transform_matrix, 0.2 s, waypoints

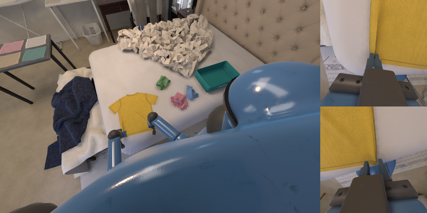R 371 -114 33, 3 0 -100, -20 -98 0, 28. L 429 152 14, 25 -6 -97, -23 -97 0, 3. Base. Camera 88 -30 941, 42 -21 -88, -45 -89 0
right matrix: 0.980 -0.196 0.027 0.371 -0.196 -0.981 -0.002 -0.114 0.027 -0.003 -1.000 0.033; gripper: 0.028
left matrix: 0.941 -0.226 0.251 0.429 -0.218 -0.974 -0.061 0.152 0.258 0.003 -0.966 0.014; gripper: 0.003
base: 0.000 0.000 0.000

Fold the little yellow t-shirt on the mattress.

right matrix: 0.986 -0.128 0.103 0.384 -0.128 -0.992 -0.010 -0.111 0.103 -0.003 -0.995 0.055; gripper: 0.034
left matrix: 0.941 -0.226 0.251 0.429 -0.217 -0.974 -0.060 0.152 0.258 0.002 -0.966 0.014
